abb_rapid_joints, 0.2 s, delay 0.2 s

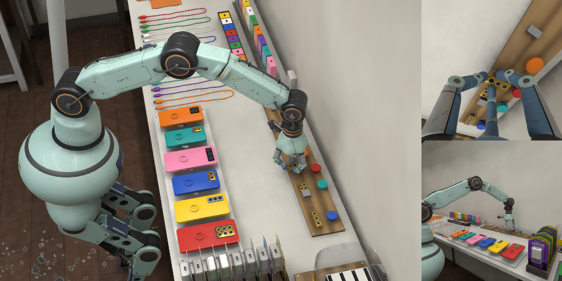R joints 20 50 63 4 58 -22, 585 -219 46, 0 0 -100, 100 0 0, 20, tips 0 -16 146, 16 9 146, -16 10 146. Torso joints 243. Base. Camera 210 -1424 1458, 8 69 -72, 98 -17 -6
MoveAbsJ [19.8,50.2,62.7,3.5,58.3,-21.6], vmax, fine, tool0;
g_MoveTo 19.7;
Set_thumb [0.0,-16.0,146.1];
Set_index [16.2,8.8,146.3];
Set_middle [-16.5,9.5,146.2];
Set_torso [243.3];
Set_base [0.0,0.0,0.0];

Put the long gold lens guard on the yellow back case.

MoveAbsJ [25.4,37.5,83.9,5.0,50.4,-28.6], vmax, fine, tool0;
g_MoveTo 4.9;
Set_thumb [0.0,-12.7,144.0];
Set_index [9.2,5.8,143.2];
Set_middle [-10.7,7.5,144.0];
Set_base [-0.1,0.0,0.0];
